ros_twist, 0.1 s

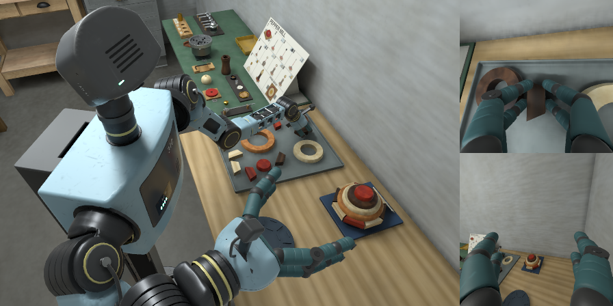R 398 -152 607, 65 76 -7, 75 -65 -11, 112, tips 19 -66 131, 19 66 131, -19 66 131, -19 -66 131. L 452 682 39, 42 42 -80, 51 -84 -18, 13, tips 19 17 130, 19 -13 128, -19 -22 131, -19 22 131. Base. Camera 354 -407 984, -15 68 -72, 98 20 -2

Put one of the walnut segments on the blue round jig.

right_twist: {linear: {x: 0.000, y: 0.000, z: 0.000}, angular: {x: 0.00, y: 0.00, z: 0.00}}
right_gripper: {position: 0.112}
right_thumb: {thumb_x: 0.000, thumb_y: 0.000, thumb_z: 0.000}
right_index: {index_x: 0.000, index_y: 0.000, index_z: 0.000}
right_middle: {middle_x: 0.000, middle_y: 0.000, middle_z: 0.000}
right_ring: {ring_x: 0.000, ring_y: 0.000, ring_z: 0.000}
left_twist: {linear: {x: -0.002, y: 0.002, z: 0.068}, angular: {x: 0.00, y: 0.00, z: 0.00}}
left_gripper: {position: 0.025}
left_thumb: {thumb_x: 0.000, thumb_y: 0.000, thumb_z: 0.000}
left_index: {index_x: 0.000, index_y: 0.000, index_z: 0.000}
left_middle: {middle_x: 0.000, middle_y: 0.000, middle_z: 0.000}
left_ring: {ring_x: 0.000, ring_y: 0.000, ring_z: 0.000}
cmd_vel: {linear: {x: 0.000, y: 0.000}, angular: {z: 0.00}}
